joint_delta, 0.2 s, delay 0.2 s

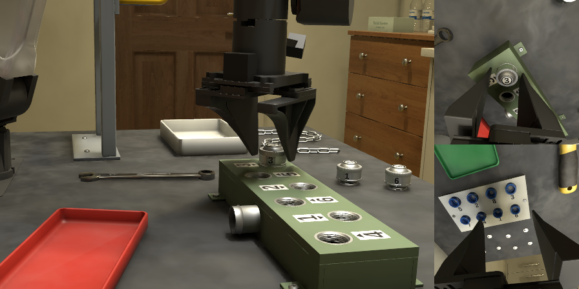R joints 1 25 75 80 89 -2, 397 -296 117, 0 1 -100, -4 100 1, 75. L joints 27 19 97 65 90 -105, 401 175 58, 0 1 -100, 75 -67 -1, 45. Camera 216 -499 206, 17 96 -20, 99 -17 2

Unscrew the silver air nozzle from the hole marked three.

L500486519495500402499
